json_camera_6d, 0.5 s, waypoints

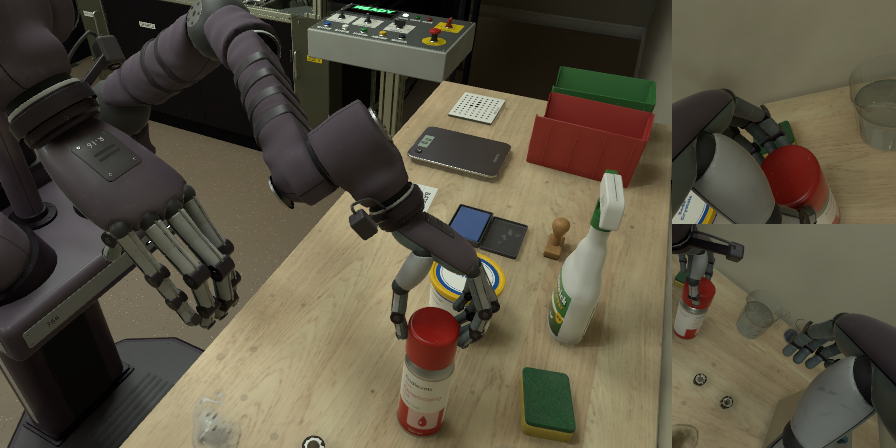R -156 45 498, 0 79 62, 89 29 -36, 114, tips 15 -24 137, 21 109 141, 4 109 141, -13 110 136, -28 111 118. L 118 130 658, -3 92 39, -99 -8 10, 55, tips 15 -6 140, 21 -77 141, 4 -77 141, -12 -70 136, -27 -73 121. Camera 692, 0 -79 -62
{"right": {"position": [-0.156, 0.045, 0.498], "rotation": [0.458, -0.547, 0.700, 0.889, 0.286, -0.358], "gripper": 0.114, "thumb": [0.015, -0.024, 0.137], "index": [0.021, 0.109, 0.141], "middle": [0.004, 0.109, 0.141], "ring": [-0.013, 0.110, 0.136], "little": [-0.028, 0.111, 0.118]}, "left": {"position": [0.118, 0.130, 0.658], "rotation": [-0.119, 0.387, -0.915, -0.992, -0.078, 0.096], "gripper": 0.055, "thumb": [0.015, -0.006, 0.140], "index": [0.021, -0.077, 0.141], "middle": [0.004, -0.077, 0.141], "ring": [-0.012, -0.070, 0.136], "little": [-0.027, -0.073, 0.121]}}

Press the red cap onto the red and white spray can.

{"right": {"position": [-0.157, 0.044, 0.498], "rotation": [0.458, -0.547, 0.701, 0.889, 0.285, -0.358], "gripper": 0.114, "thumb": [0.015, -0.024, 0.137], "index": [0.021, 0.109, 0.141], "middle": [0.004, 0.109, 0.141], "ring": [-0.013, 0.110, 0.136], "little": [-0.028, 0.111, 0.118]}, "left": {"position": [0.117, 0.155, 0.678], "rotation": [-0.119, 0.385, -0.915, -0.992, -0.078, 0.096], "gripper": 0.042, "thumb": [0.016, -0.025, 0.138], "index": [0.020, -0.064, 0.138], "middle": [0.004, -0.069, 0.139], "ring": [-0.012, -0.069, 0.136], "little": [-0.027, -0.073, 0.121]}}
